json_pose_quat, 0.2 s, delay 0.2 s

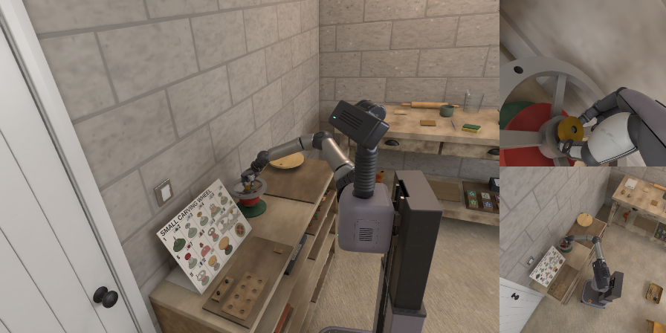R 565 -422 137, 3 3 -100, 97 -25 2, 14, tips 15 21 105, 12 57 106, 5 37 59, -8 35 52. Base. Camera 178 890 976, 24 -85 -47, -97 -21 -11
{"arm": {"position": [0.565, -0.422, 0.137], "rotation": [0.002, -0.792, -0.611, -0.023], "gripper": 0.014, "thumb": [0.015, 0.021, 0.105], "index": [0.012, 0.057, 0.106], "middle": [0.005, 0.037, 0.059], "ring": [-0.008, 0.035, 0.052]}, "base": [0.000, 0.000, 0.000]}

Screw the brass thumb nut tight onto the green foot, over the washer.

{"arm": {"position": [0.565, -0.421, 0.138], "gripper": 0.021, "thumb": [0.007, 0.017, 0.104], "index": [0.018, 0.061, 0.106], "middle": [0.005, 0.037, 0.058], "ring": [-0.008, 0.035, 0.051]}}
